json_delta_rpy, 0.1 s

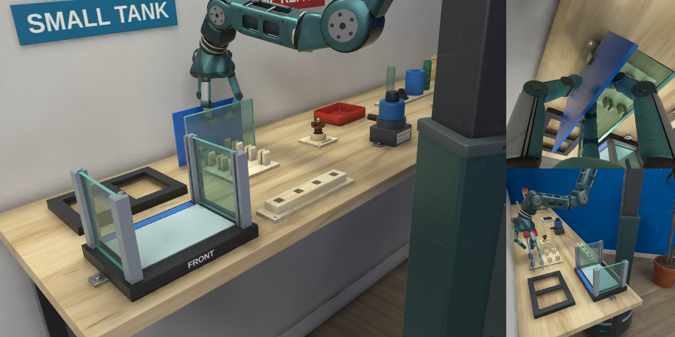R 417 348 950, 0 -1 -100, -84 -54 0, 28, tips 0 -22 153, 20 11 153, -19 11 152. Base. Camera -608 411 1238, 92 -12 -38, -16 -99 -6

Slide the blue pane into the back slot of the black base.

{"arm": {"position": {"x": -0.4, "y": -0.1, "z": -6.3}, "grip": 0.09, "thumb": {"thumb_x": 0.0, "thumb_y": 5.3, "thumb_z": -3.0}, "index": {"index_x": -6.7, "index_y": -3.6, "index_z": -4.0}, "middle": {"middle_x": 7.1, "middle_y": -4.1, "middle_z": -4.0}}}
